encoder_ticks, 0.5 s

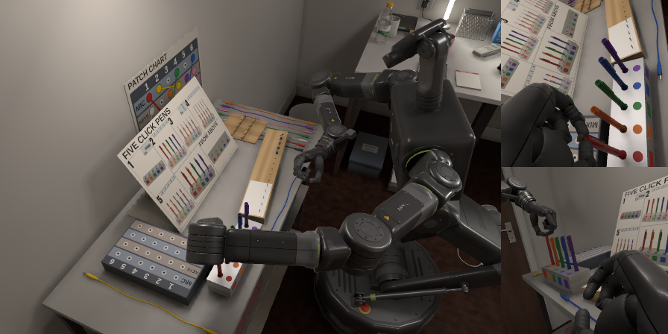R joints 80 34 -98 135 -23 -45 137, 375 112 855, 3 89 -45, 86 20 47, 4, tips 17 33 106, 18 61 108, 6 43 74, -10 40 66, -21 39 60. L joints 120 52 -99 41 131 -95 -80, 586 441 935, 0 -1 -100, -28 96 -1, 0, tips 17 -35 106, 20 -54 108, 7 -44 68, -10 -41 60, -22 -40 55. Torso joints 147. Base. Camera 442 915 1695, 10 -71 -70, -99 -14 0
2954,2434,931,3579,1783,1532,3608,4,17,33,106,18,61,108,6,43,74,-10,40,66,-21,39,60,3410,2639,920,2518,3540,962,1143,0,17,-35,106,20,-54,108,7,-44,68,-10,-41,60,-22,-40,55,147,0,0,2048

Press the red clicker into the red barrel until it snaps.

2953,2434,931,3578,1783,1532,3608,4,18,33,107,18,61,108,6,44,74,-10,40,66,-21,39,60,3405,2644,921,2529,3539,969,1145,3,17,-31,106,20,-56,108,7,-44,67,-10,-41,60,-21,-40,54,147,0,0,2048
